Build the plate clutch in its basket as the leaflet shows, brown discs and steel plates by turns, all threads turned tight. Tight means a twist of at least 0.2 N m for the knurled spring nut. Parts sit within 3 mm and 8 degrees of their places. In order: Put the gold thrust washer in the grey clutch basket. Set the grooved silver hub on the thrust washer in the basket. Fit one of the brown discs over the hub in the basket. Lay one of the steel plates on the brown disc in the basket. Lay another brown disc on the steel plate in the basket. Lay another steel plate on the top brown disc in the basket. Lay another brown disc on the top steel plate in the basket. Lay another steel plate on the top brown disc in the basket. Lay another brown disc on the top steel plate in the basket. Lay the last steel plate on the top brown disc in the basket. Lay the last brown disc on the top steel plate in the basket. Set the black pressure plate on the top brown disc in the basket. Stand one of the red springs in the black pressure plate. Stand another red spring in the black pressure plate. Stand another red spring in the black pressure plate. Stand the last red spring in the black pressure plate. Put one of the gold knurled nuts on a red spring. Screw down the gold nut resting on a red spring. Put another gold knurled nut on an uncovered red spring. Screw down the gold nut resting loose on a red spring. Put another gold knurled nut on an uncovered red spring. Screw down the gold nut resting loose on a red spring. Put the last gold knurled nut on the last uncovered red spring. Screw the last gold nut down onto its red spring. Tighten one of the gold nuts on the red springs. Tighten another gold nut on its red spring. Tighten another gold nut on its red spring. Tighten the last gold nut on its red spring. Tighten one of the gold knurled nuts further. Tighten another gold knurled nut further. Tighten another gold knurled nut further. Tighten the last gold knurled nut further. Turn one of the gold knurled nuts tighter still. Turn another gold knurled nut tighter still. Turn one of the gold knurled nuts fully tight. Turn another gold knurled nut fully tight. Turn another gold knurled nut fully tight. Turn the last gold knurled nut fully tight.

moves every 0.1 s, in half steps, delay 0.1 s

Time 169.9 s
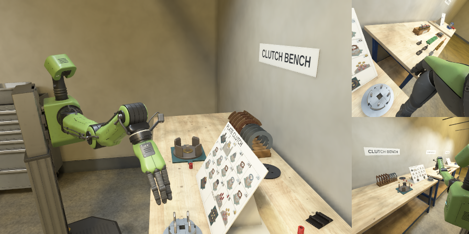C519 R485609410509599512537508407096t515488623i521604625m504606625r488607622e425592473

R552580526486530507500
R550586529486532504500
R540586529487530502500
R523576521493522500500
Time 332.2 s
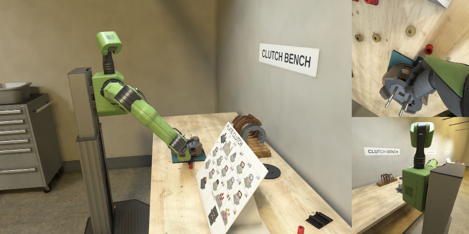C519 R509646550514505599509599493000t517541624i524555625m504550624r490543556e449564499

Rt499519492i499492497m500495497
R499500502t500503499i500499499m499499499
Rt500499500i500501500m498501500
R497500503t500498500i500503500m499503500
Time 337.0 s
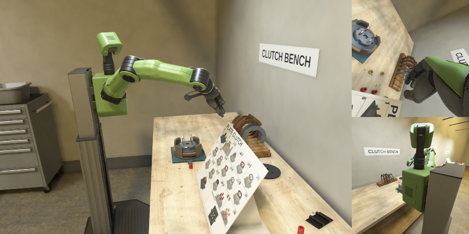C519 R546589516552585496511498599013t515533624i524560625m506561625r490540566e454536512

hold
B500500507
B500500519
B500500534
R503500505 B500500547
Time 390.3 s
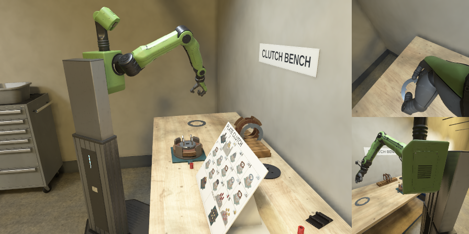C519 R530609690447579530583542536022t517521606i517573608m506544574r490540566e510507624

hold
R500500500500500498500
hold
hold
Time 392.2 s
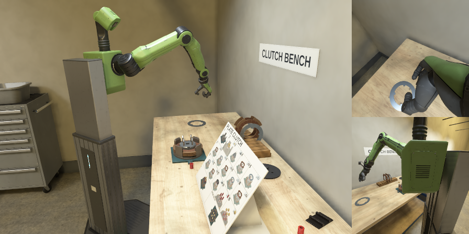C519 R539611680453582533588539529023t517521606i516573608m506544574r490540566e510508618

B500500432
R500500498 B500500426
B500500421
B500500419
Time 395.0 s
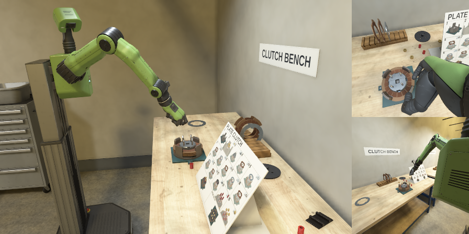C519 R494610552488582556584538462023t517521606i516573608m506544574r490540566e432507527

B501500519
R503500503 B501500532
B500500544
R497496506 B500500554
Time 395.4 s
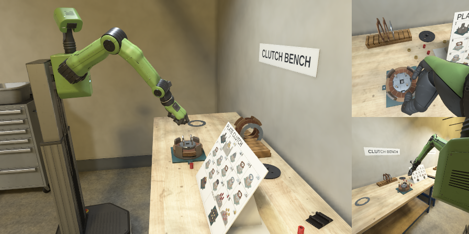C519 R497611559485582555586539466023t517521606i516573608m506544574r490540566e435507531

B500500564
B500500571
B500500576
B500500579
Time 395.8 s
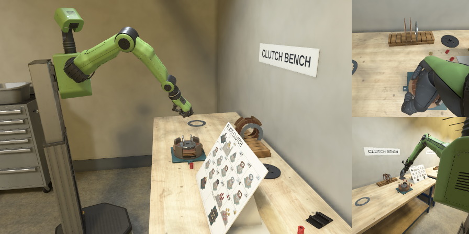C519 R503611588475582552590539482023t517521606i516573608m506544574r490540566e447507549

B500500581
B500500580
R498500501 B500500576
B500500570
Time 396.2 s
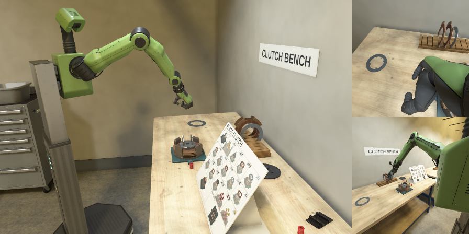C519 R503611626464582545592539503023t517521606i516573608m506544574r490540566e457507575

B500500563
B500500554
R499498498 B500500544
B500500532
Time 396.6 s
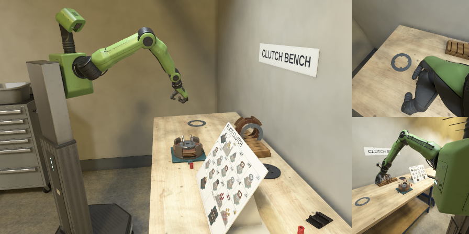C519 R496611656456582537590539520023t517521606i516573608m506544574r490540566e461507598

R502500498 B500500519
R501500496
hold
hold
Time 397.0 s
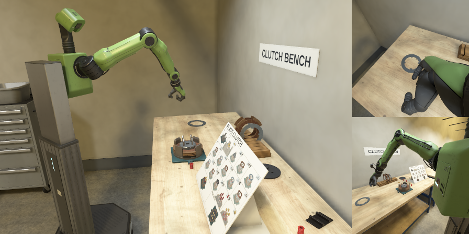C519 R493611666454582534588539526023t517521606i516573608m506544574r490540566e462507606

hold
hold
R503498491505512507500
R505498479511526516500
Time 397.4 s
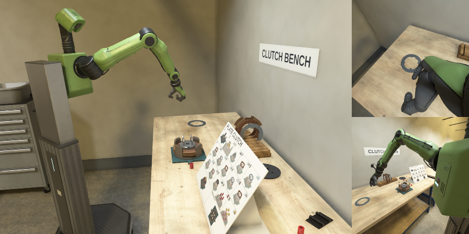C519 R493611666454582534588539526023t517521606i516573608m506544574r490540566e462507605

R507496466516540526500
R506496461519548531500
R504498461522552537500
R502500463522552537500
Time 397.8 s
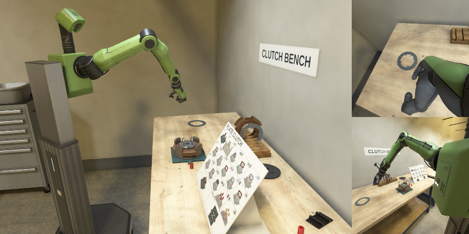C519 R494610660453569555585551508023t517521606i516573608m506544574r490540566e464510593

R500500465523550539500
R501500467525550539500
R499502468525550541500
R497504470525548541500
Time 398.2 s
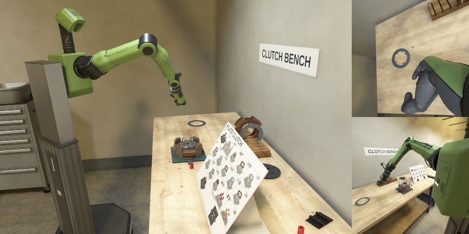C519 R495609654463546581567573490023t517521606i516573608m506544574r490540566e464517576

R496504474525548541500
R494506477527546542500
R493506479527546542500
R493506483529544542500
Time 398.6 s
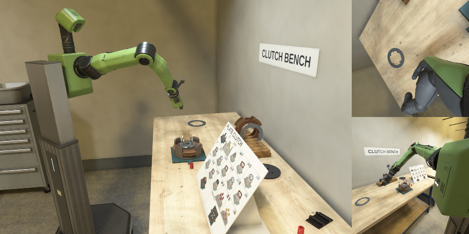C519 R495609649485520597538592487023t517521606i516573608m506544574r490540566e462527561

R493506485529544542500
R492506489529542544500
R492508491531542544500
R493508495531542542500
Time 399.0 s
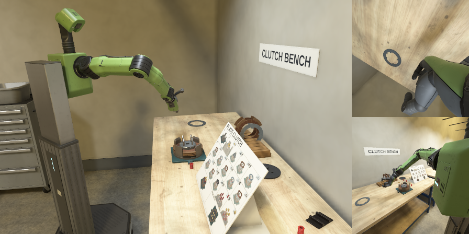C519 R495609646514499599505600500023t517521606i516573608m506544574r490540566e457540548

R495506497533542541500
R496506501533540543500
R498508502535540543500
R501508504535540541500
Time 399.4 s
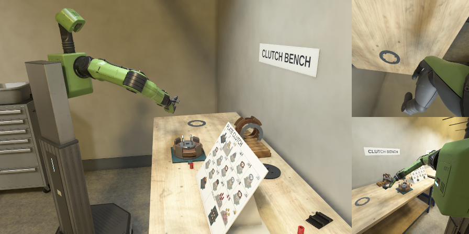C519 R495610644546486588478594527023t517521606i516573608m506544574r490540566e450556540

R503506508535540541500
R504506510535540543500
R508508511535540543500
R510510513535540541500
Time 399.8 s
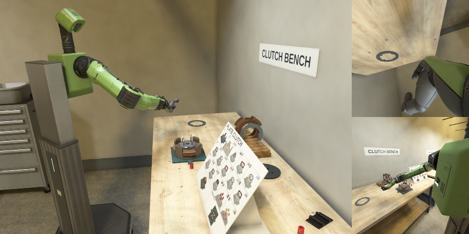C519 R497612645574484566464574557023t517521606i516573608m506544574r490540566e441574538

R512512514535540541500
R515514516535540543500
R517516516535540543500
R517518517533540543500
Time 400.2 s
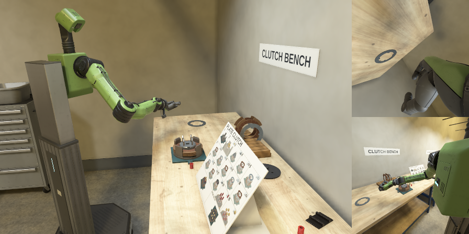C519 R500615646592496538467544584023t517521606i516573608m506544574r490540566e432592544

R520522521533540543500
R520526523533538543500
R521530527532538546500
R521532529530538546500
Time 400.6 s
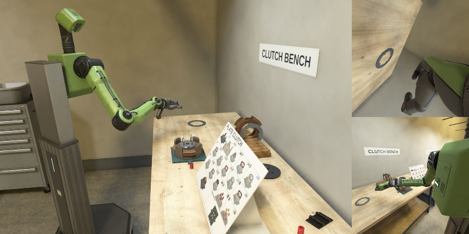C519 R505620649597521512485514598023t517521606i516573608m506544574r490540566e427606557

R520534535530538548500
R521536539530538548500
R521538543528538548500
R520540547528538548500
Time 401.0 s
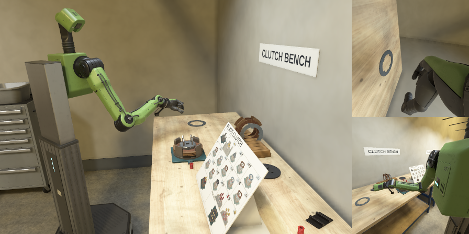C519 R509629655585552494512491599023t517521606i516573608m506544574r490540566e425615575

R519540552528538550500
R519540554526538548500
R519538556526540548500
R519538558526540548500
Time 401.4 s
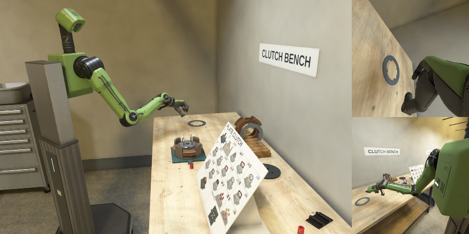C519 R512638665559580487544482588023t517521606i516573608m506544574r490540566e428615595

R521538557524542547500
R523540555523544545500
R524540547523544541500
R522540537520542537500
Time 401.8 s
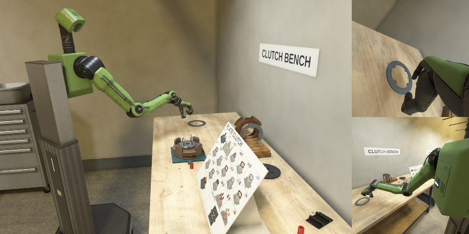C519 R515647677524597490574489566023t517521606i516573608m506544574r490540566e434608614

R518536523514532526500
R512530512510520515500
R507520503505510507500
hold
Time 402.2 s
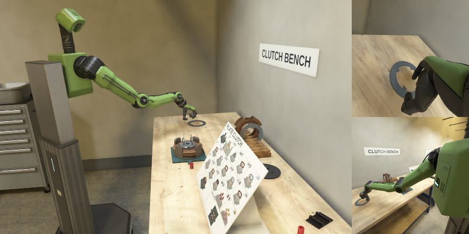C519 R518655684502600498589499546023t517521606i516573608m506544574r490540566e440598625

hold
hold
R500508498
R500516498
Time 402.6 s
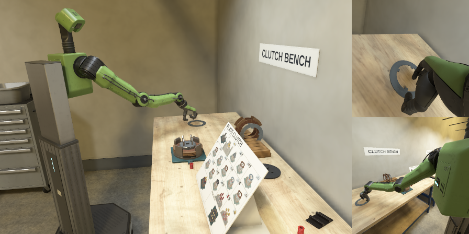C519 R518656684501600499590499544023t517521606i516573608m506544574r490540566e441597626

R500520498
R500520500
R500520498
R498520498
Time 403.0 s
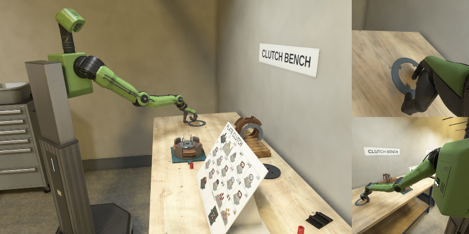C519 R518661683501600499590500544023t517521606i516573608m506544574r490540566e441597627

R497520496500500500500
R498518498
R500512498
hold
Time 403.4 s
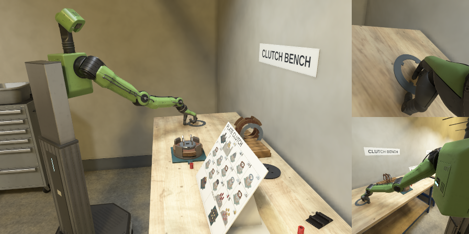C519 R518665683501600499589500545023t517521606i516573608m506544574r490540566e441596627

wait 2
R500500500
R500502500500500500500
R500504500
R498504500
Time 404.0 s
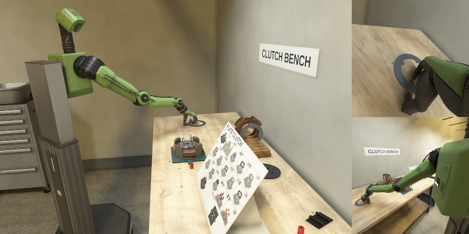C519 R518665683501600499589500545023t517521606i516573608m506544574r490540566e441596628

R498504500
hold
R500504500
hold
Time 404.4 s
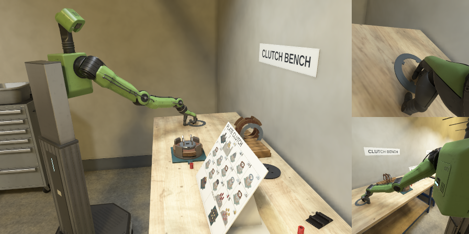C519 R518665683501600499589500545023t517521606i517573607m506544574r490540566e441595628

hold
Rt500504500i500496500
Rt500505500
Ri500495500
Ri501496500
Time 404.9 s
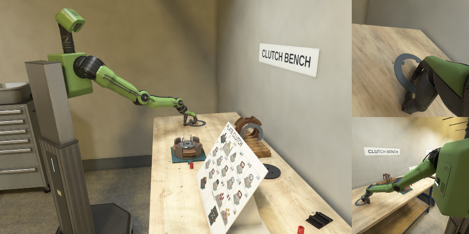C519 R518665683501600499589500545019t517523606i517570607m506544574r490540566e441595628

Rt501502500i501496500
Rt501502500i501496500
Rt501503500i500501500
Rt500503500
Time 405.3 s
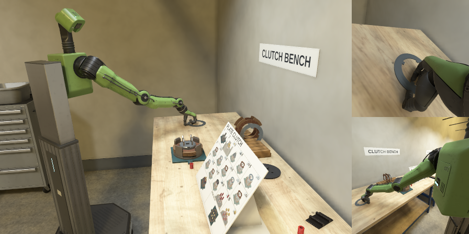C519 R518665683501600499589500545014t517526606i518566607m506544574r490540566e442595628

Rt500503501
Rt500503501i499501501
R500504500t500499500i499499500
Rt500502499i500497499m500500498r500500498
Ri501496499m500500497r500500497
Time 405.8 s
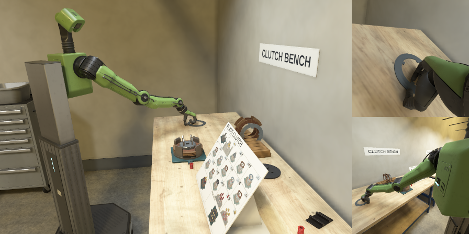C519 R518665683501600499589500545012t517529606i517567607m506544574r490540566e441595628

Rt501503499m500500497r500500497
Rm500500497r500500497
Rm500500497r500500497
Rm500500497r500500497
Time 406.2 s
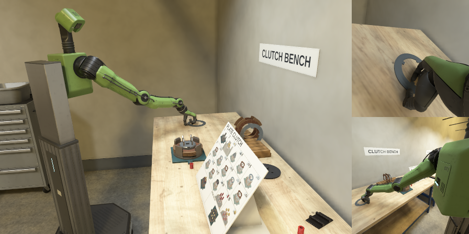C519 R518666683501600499589500545012t517529606i518566607m506544570r490540562e441595628

Rm500500497r500501497
R498502498
R495502497t500504499i500497499m500500497
R495500495500502500500m500501498r500501499
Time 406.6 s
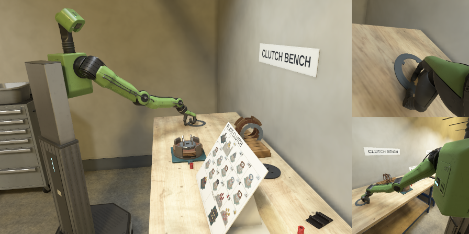C519 R518666683501600499589500545011t517529606i518566607m506544566r490541558e441596628

R492500491
R490500487500504500500
R485500484500506502500
R478500479502506502500
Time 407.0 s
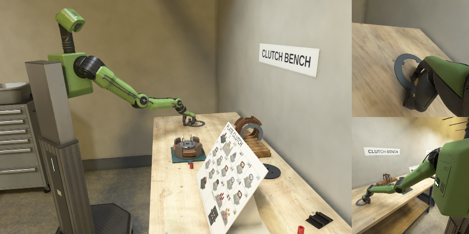C519 R516665681501600499590500543012t517529606i517567607m506545565r490542558e439599625

R471500472502506500500
R464500465500506500500
R459500458500506500500
R456502456500506500500
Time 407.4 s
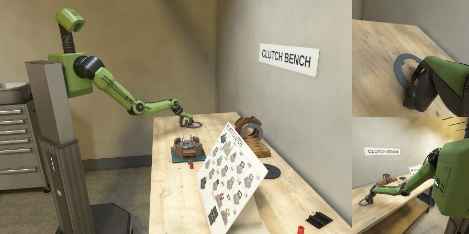C519 R510665675500600500592500539012t517529606i517567607m506545565r490542558e434607617

R456502454500506500500
R454502453498506500500
R454502453498506500500
R454502455
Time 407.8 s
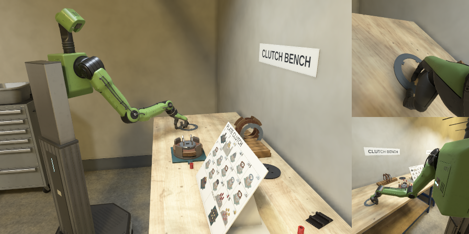C519 R500665665500600500594500535012t517529606i517567607m506545565r490542558e427615604

R454502455500504500500
R454502453500506500500
R456502452500506502500
R456502452
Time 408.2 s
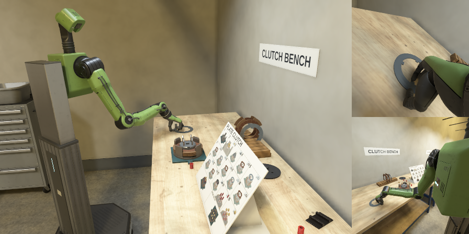C519 R491665655500600500595500532012t517529606i517567607m506545565r490542558e421619592

R456502452500504500500
R454502453
R454502453498502502500
R456502452498502502500
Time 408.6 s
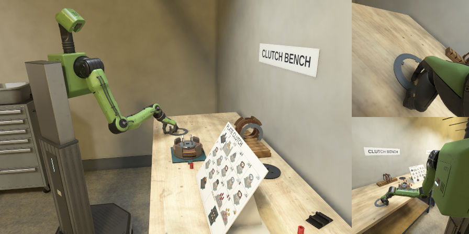C519 R482665645500600501595499530012t517529606i517567607m506545565r490542558e415620579

R456502452
R456502452500502500500
R456502452
R456502452500500500500
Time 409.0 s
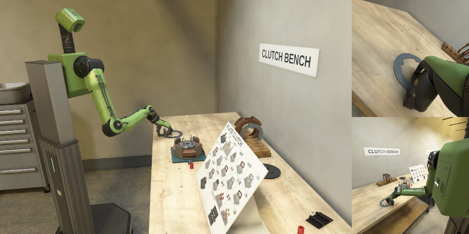C519 R473665635500600500596500528012t517529606i517567607m506545565r490542558e410619566

R457502450500498500500
R458502452500496500500
R460502454
R465502459500496500500
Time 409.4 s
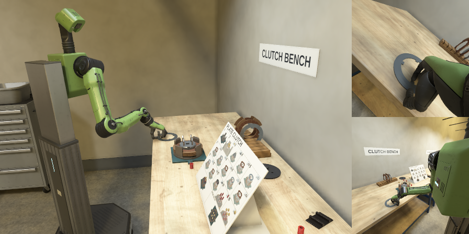C519 R464665625500600500595500530012t517529606i517567607m506545565r490542558e406614553

R470502466500494500500
R475502470498494500500
R477502469498492500500
R477502469500490500500
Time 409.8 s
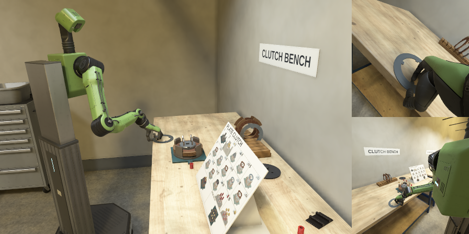C519 R458665618500600500594500534012t517529606i517567607m506545565r490542558e405607543

R479502469500490500500
R481502471500490500500
R486502474500488500500
R488502478500486500500
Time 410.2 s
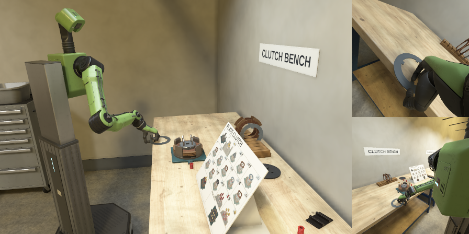C519 R454665611500600500591500541012t517529606i517567607m506545565r490542558e406600534

R491502479500488500500
R491502481500488500500
R491502483500488500500
R492502487500490500500
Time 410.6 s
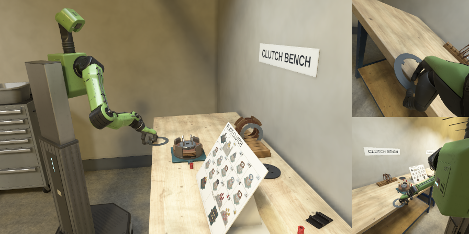C519 R452665607500600500587500550012t517529606i517567607m506545565r490542558e409592529

R494502491500494500500
R497502496500496500500
R500502498
hold
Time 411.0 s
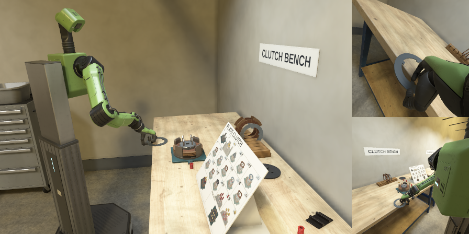C519 R451665606500600500584500554012t517529606i517567607m506545565r490542558e411588527

hold
Rt500501500i500498500
Rt501500500i500499500
Rt500498500i500502500
Rt500497500i500503500
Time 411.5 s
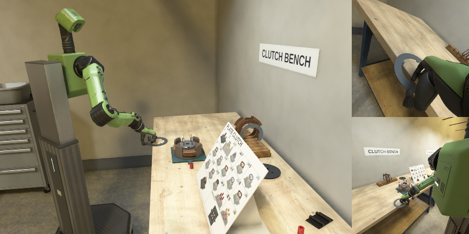C519 R451665606500600500584500554012t518529606i517567607m506545565r490542558e412588527

Rt499495500i499505500
Rt499494501i499506501m500499502r500499502
Ri499507501m500499505r500499505
Rt500497500m500499507r500499506
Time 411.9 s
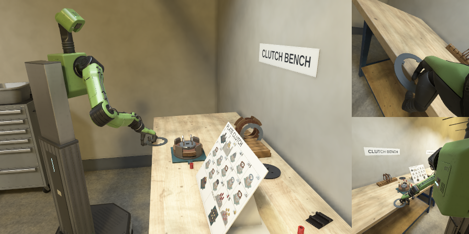C519 R451665606500600500584500554020t517523606i517571607m506544566r490541559e411588527

R500494500i499505502m500500506r500499505
R500482500t500499500m500500504
R500470500i500501501r500500502
R502462498498502500500i501497499m500500501
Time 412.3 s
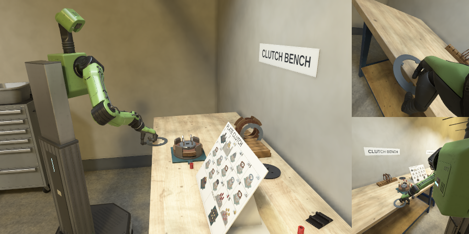C519 R451663606500600500584500554024t517521606i516576608m506544573r490540565e413586526

R502454498496504501500m500500501
R502446498496504503500
R500448500496504503500i500499500
R496458503
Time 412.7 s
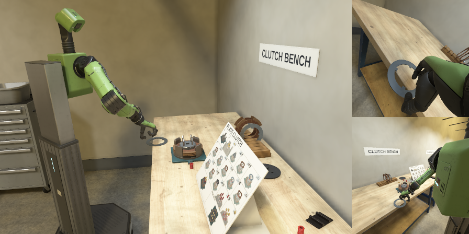C519 R452653606499600498586502552023t517521607i517573607m506544574r490540566e427574526

R494474503498504500500
R496488501
R498496498500500500500
hold
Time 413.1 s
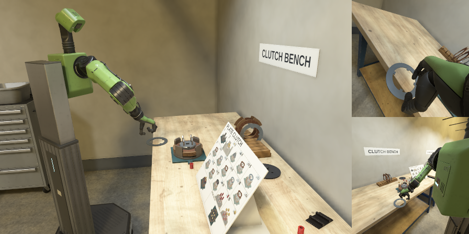C519 R451648606498600497587503550022t517521606i517573607m506544574r490540566e436565529

R500500500
Rt500499501i500501502m500500501
Rt501495508i500508510m499501511
Rt503484516i501520517m499509532
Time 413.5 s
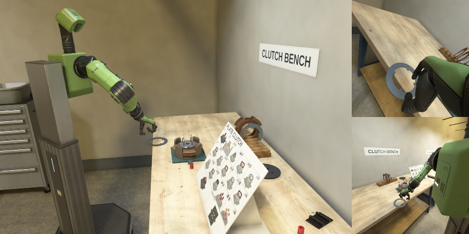C519 R451648606498600497587503550023t517520607i517574609m506543575r490540566e437564529

Rt501474515i504525513m499537546
Rt497473507i505521505m501559536
Rt498484501i503508501m501544517
Rt498493499i504504500m501527502
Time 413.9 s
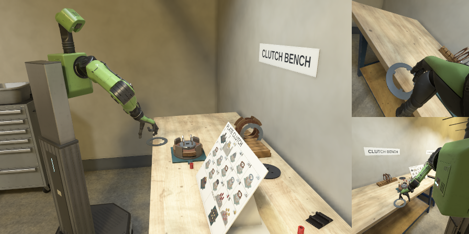C519 R451648606498600497587503550090t516491624i521604625m505590626r490540566e437564529

Rm501511499
Ri502502499
B500500496
B500500483
